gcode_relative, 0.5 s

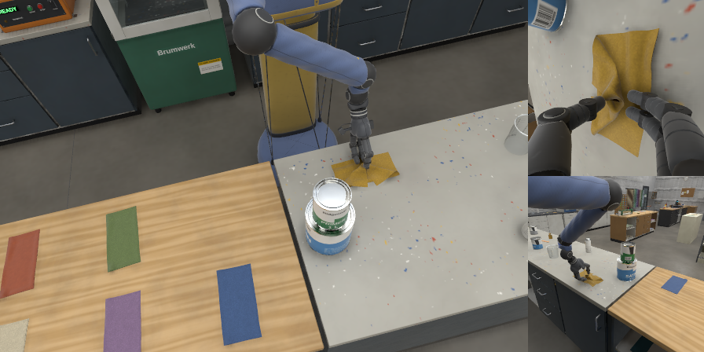R 755 69 41, 53 0 -85, -85 1 -53, 35, tips 0 -29 176, 15 28 178, -15 28 178. Camera 1514 -382 1210, -56 5 -83, 22 97 -9

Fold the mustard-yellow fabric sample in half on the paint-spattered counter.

G91 G1 X1.1 Y0.5 Z18.1 A0.1 B0.1 C-0.5 S39.7
M100 (thumb) 0.0 -5.1 -0.1
M100 (index) 0.0 5.2 -0.1
M100 (middle) 0.0 4.4 0.1
